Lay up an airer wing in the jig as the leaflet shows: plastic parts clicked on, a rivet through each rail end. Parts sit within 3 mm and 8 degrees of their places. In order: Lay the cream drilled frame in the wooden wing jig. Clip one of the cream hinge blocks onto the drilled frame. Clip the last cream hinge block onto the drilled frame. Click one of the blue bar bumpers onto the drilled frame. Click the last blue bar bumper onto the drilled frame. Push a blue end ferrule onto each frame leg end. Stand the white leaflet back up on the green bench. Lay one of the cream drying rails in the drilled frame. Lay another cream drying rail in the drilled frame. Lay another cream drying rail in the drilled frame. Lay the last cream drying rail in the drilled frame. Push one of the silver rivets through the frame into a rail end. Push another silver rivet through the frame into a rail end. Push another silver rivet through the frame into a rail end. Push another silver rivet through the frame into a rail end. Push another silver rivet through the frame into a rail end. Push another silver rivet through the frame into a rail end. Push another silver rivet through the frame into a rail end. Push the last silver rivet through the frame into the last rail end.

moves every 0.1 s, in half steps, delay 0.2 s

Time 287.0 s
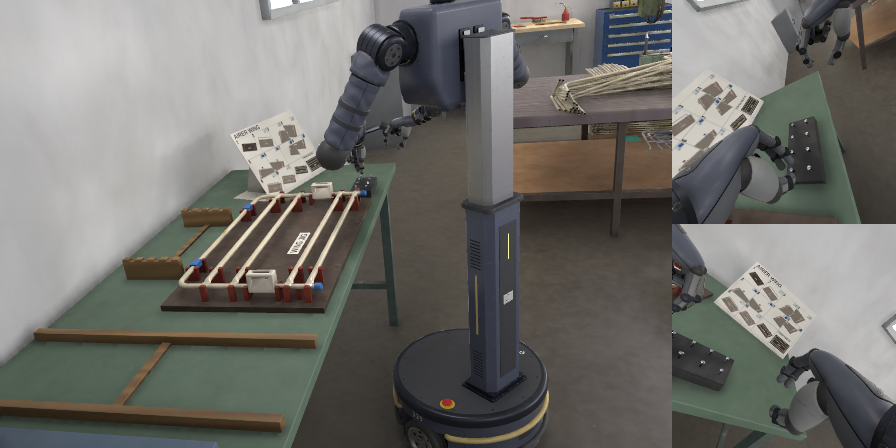C522 R541655829467593514413464534032t515524624i523570625m506570625r490540566l479539560e649588798 L506664781507600503516502401008t516464623i524441625m506441625r490460565l479461559e484616679

R505500504498484499500 L500528503r500500502
L503514500500500500500
hold
L501498498
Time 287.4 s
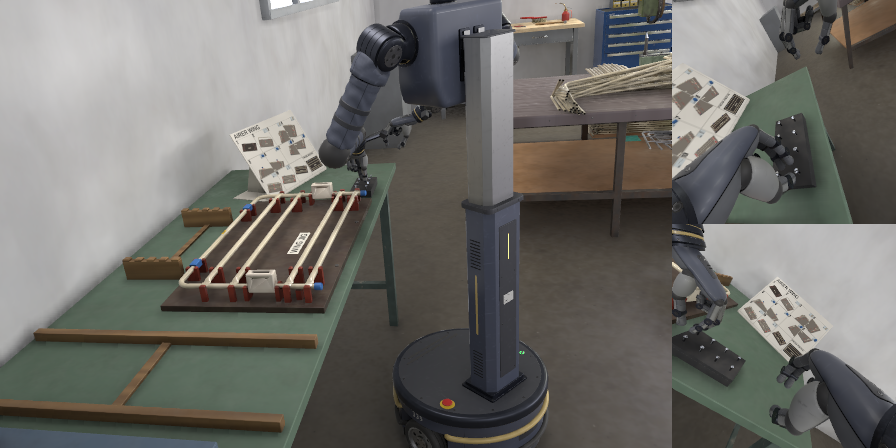C522 R541655830466594508409465521032t515524624i523570625m506570625r490540566l479539560e646577806 L508672783509600501513500401011t515466624i524440625m506440625r490460566l478461559e485617681

hold
R498500499
hold
R498500499 L499500502
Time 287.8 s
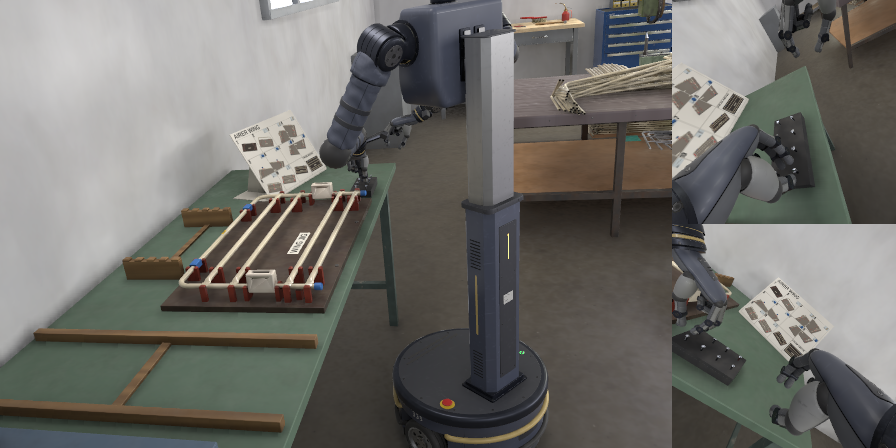C522 R541655830466594508408466521032t515524624i523570625m506570625r490540566l479539560e646577807 L508672783509600501513500401012t515467625i524440625m506440625r490460566l478461559e486617681

R498500499 L499500502
hold
hold
L502508501
L506518502
